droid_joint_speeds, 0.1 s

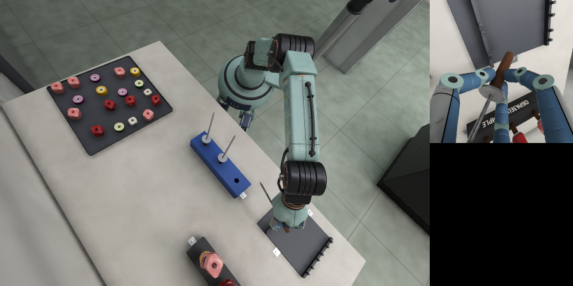R joints -17 29 57 12 64 -6, 637 239 124, 22 32 -92, 92 25 30, 12, tips 0 -18 145, 11 6 145, -10 6 146. Torso joints 63. Base. Camera 773 -45 743, -44 0 -90, -32 93 16

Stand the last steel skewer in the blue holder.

[-0.09, -0.16, 0.00, -0.83, 0.63, -0.13, 1.00, 0.000, 0.000, 0.000, 0.000, 0.000, 0.000, 0.000, 0.000, 0.000, 0.000, 0.000, 0.000, 0.00]
